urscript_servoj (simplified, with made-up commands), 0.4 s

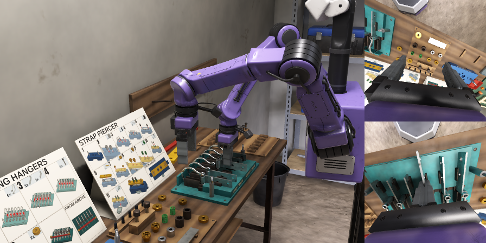R joints 151 -13 24 116 7 -38 50, 413 -75 83, 0 0 -100, 20 98 0, 3. L joints 163 29 14 103 -10 -82 44, 479 284 261, 0 0 -100, 0 100 0, 94. Torso joints 719. Base. Camera 177 1411 759, 26 -91 -32, -96 -26 -2
right: servoj([2.6288, -0.2213, 0.4113, 2.0163, 0.1274, -0.6620, 0.8741])
right: rq_move(246)
left: servoj([2.8516, 0.5005, 0.2474, 1.8033, -0.1739, -1.4318, 0.7592])
left: rq_move(0)
set_torso([0.719])
set_base([0.000, 0.000, 0.0000])

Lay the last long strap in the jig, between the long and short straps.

right: servoj([2.5722, -0.2334, 0.4019, 2.0088, 0.0883, -0.6062, 0.8780])
right: rq_move(254)
left: servoj([2.8523, 0.5000, 0.2476, 1.8041, -0.1739, -1.4316, 0.7598])
